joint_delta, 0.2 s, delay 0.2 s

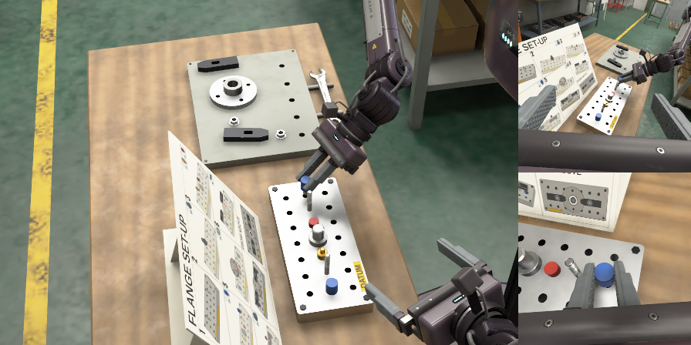R joints 32 64 -95 121 34 -49 -119, 432 -188 52, 75 7 -65, 9 -100 -1, 20. L joints 44 75 -38 89 -66 58 -140, 491 272 340, 11 -95 -28, -98 -15 13, 110. Torso joints 844. Base. Camera 901 826 1208, -24 -66 -71, -93 38 -4

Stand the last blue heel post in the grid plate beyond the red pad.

R492484495473510510496480 B500500500
